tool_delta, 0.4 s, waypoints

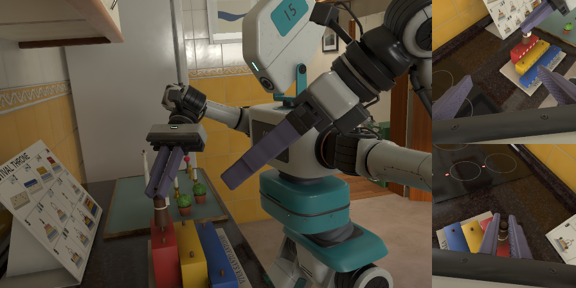R -143 247 692, -29 64 -71, -92 0 38, 16. L 44 139 482, -67 64 37, 48 0 88, 128. Base. Camera 450, -2 22 98, 100 8 0

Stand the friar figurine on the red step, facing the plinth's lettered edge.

R500503500500500500495 L500500500 B500500500
